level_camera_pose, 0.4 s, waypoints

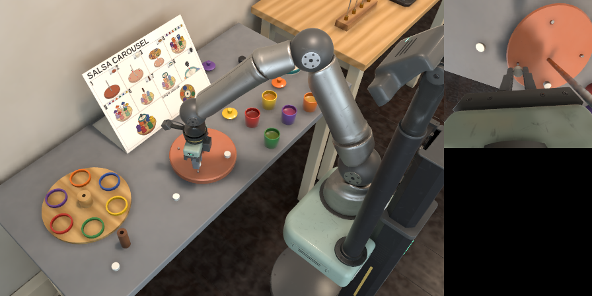R -72 1123 851, 1 100 0, 21 0 98, 21. Base. Camera 1203, 0 78 63, 100 0 0
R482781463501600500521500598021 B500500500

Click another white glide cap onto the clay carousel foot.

R482789463501600500521500598000
